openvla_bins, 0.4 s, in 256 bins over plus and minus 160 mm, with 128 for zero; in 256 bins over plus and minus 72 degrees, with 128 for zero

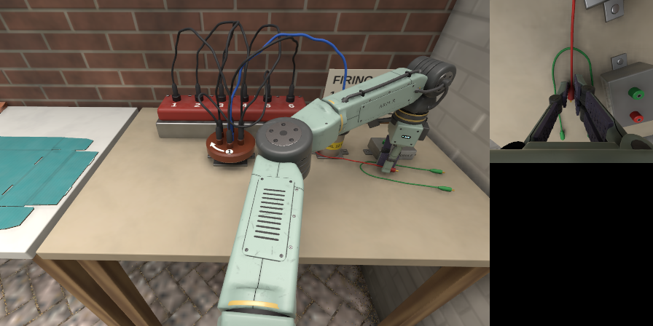R 393 5 661, 4 76 65, 35 -62 70, 10. Base. Camera 1307, 0 -76 -65

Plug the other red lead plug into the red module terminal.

142 98 103 163 133 157 0 128 128 128
